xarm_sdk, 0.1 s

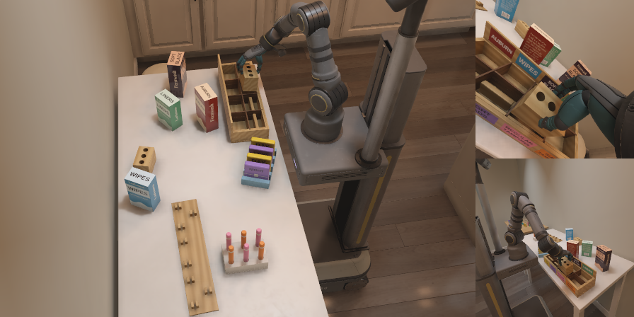R 270 -310 129, 12 10 -99, 99 -3 12, 49, tips 11 8 104, 18 69 105, 4 69 105. Base. Camera 539 1170 1373, -10 -64 -76, -99 14 1
arm.set_servo_cartesian([269.5, -310.1, 128.5, 173.1, -5.8, 89.1])
arm.set_gripper_position(513)
arm.move_thumb(11.2, 7.7, 104.4)
arm.move_index(17.9, 68.5, 105.1)
arm.move_middle(3.9, 69.4, 105.1)
base.move(0.0, 0.0, 0.0)

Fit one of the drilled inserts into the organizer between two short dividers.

arm.set_servo_cartesian([267.6, -312.0, 125.3, 173.1, -5.7, 89.2])
arm.set_gripper_position(360)
arm.move_thumb(15.0, 44.6, 94.4)
arm.move_index(17.0, 43.7, 99.2)
arm.move_middle(3.4, 56.4, 102.3)
